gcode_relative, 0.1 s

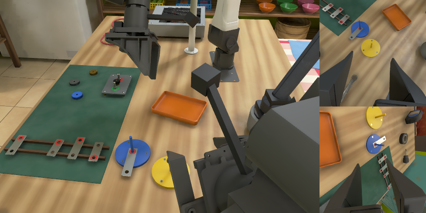R 284 -35 140, 9 66 -75, 19 73 66, 53. L 204 207 160, 31 -67 -67, -92 -38 -5, 75. Camera 242 462 451, 4 -77 -64, -100 -2 -3

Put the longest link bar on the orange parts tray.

T1 G91 G1 X8.3 Y21.5 Z-1.6 A-4.5 B-6.7 C9.1 S48.6
